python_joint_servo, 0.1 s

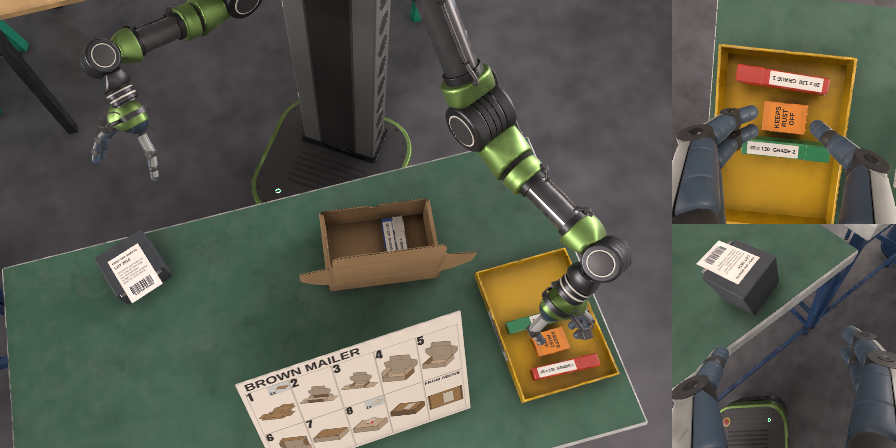R joints 29 -17 121 53 -92 54, 461 -280 935, 64 0 -76, 1 -100 1, 126, tips 0 -72 146, 12 71 147, -12 71 147. L joints 59 34 56 42 -89 61, 484 716 884, 25 24 -94, 61 -79 -4, 56, tips 0 37 145, 12 -36 146, -12 -36 146. Torso joints 684. Base. Camera 882 444 2210, -33 -17 -93, -36 93 -4
right.servo_j([0.506, -0.288, 2.114, 0.929, -1.607, 0.937])
right.gripper.move(0.126)
right.move_thumb(0.000, -0.072, 0.146)
right.move_index(0.012, 0.071, 0.147)
right.move_middle(-0.012, 0.071, 0.147)
left.servo_j([1.021, 0.595, 0.971, 0.731, -1.545, 1.056])
left.gripper.move(0.056)
left.move_thumb(0.000, 0.037, 0.145)
left.move_index(0.012, -0.036, 0.146)
left.move_middle(-0.012, -0.036, 0.146)
torso.move(0.684)
base.move(0.000, 0.000, 0.000)

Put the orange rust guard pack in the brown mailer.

right.move_thumb(0.000, -0.073, 0.146)
right.move_index(0.012, 0.070, 0.147)
left.servo_j([1.021, 0.602, 0.920, 0.733, -1.511, 1.026])
left.gripper.move(0.062)
left.move_thumb(0.000, 0.041, 0.145)
left.move_index(0.012, -0.040, 0.146)
left.move_middle(-0.012, -0.040, 0.146)
